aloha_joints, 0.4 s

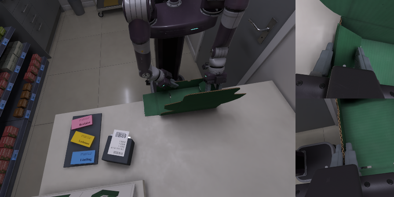R joints 8 55 14 112 -96 -45 -2, 388 -78 911, 3 70 -71, 100 -2 2, 7. L joints -14 38 30 105 8 -26 5, 497 95 924, 54 -7 -84, -2 -100 7, 45. Torso joints 799. Base. Camera 852 -238 1605, -50 -1 -87, 13 99 -9
[-0.244, 0.656, 0.528, 1.835, 0.142, -0.457, 0.094, 0.48, 0.145, 0.954, 0.238, 1.953, -1.671, -0.781, -0.039, 0.07, 0.799, 0.000, 0.000, 0.000]

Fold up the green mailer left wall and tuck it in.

[-0.255, 0.669, 0.520, 1.829, 0.227, -0.455, 0.019, 0.37, 0.141, 0.964, 0.236, 1.944, -1.678, -0.783, -0.034, 0.00, 0.800, 0.000, 0.000, 0.000]
